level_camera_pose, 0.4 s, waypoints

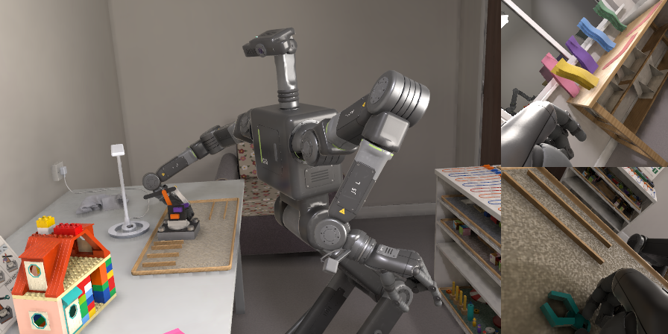R -327 694 1892, 0 100 0, 100 0 8, 5, tips 18 31 107, 18 59 109, 6 44 74, -10 40 66, -21 39 60. L 305 526 884, 44 89 -9, -76 42 49, 35, tips 15 -12 124, 15 -81 125, 7 -44 74, -10 -41 66, -22 -39 60. Base. Camera 696, -2 24 97, 100 7 0
R418673723500600500600500508005t500500500i500500500m500500500r500500500l500500500 L576632471544589491424542549035t500500500i500500500m500500500r500500500l500500500 B500500500

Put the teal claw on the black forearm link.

R418673723500600500600500508000t501509495i502492494m500500497r500501498l500500498 L576631471544589491424542549035m499500499
